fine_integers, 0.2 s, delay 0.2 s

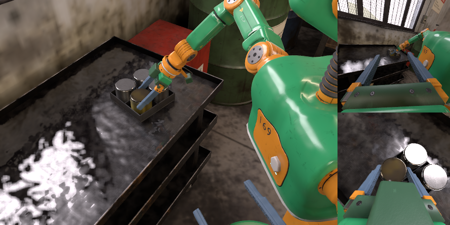R 334 -445 655, 62 -7 -78, -11 -99 0, 72. L 256 107 912, 20 -98 -7, -93 -21 31, 80. Camera 393 331 1354, -14 -70 -70, -98 19 1
33363,-44499,65496,29244,-1685,10294,7153,25557,10686,91220,15244,-8881,10917,8000

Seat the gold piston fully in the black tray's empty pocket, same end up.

33270,-44358,65281,29232,-1679,10326,6147,25498,10760,91226,15223,-8878,10936,8000
